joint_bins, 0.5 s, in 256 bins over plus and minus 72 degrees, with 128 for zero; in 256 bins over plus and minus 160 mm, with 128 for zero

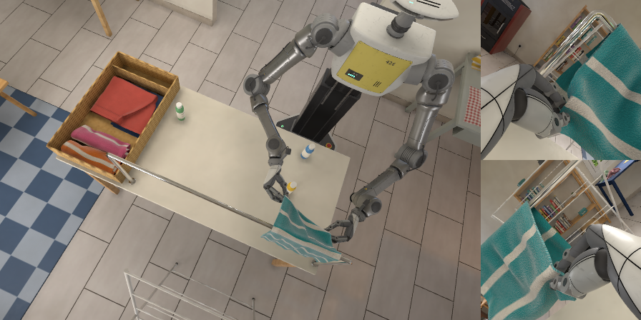R joints 21 33 -41 98 -23 -25 145, 707 -112 1066, 49 84 -24, 86 -51 0, 0, tips 17 40 135, 25 54 136, 4 54 136, -11 51 131. L joints 23 27 -36 78 -23 -5 143, 749 109 1017, 41 -89 -19, -91 -42 1, 0, tips 18 -48 132, 24 -64 136, 7 -62 135, -11 -56 132. Torso joints 872. Base. Camera 1061 -293 2218, -35 -4 -93, -38 92 10

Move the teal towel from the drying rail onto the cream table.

128 128 128 128 128 128 128 0 128 128 128 128 128 128 128 128 128 128 128 128 125 141 122 153 131 104 132 0 128 128 128 128 129 128 128 128 128 128 128 128 128 128 128 128
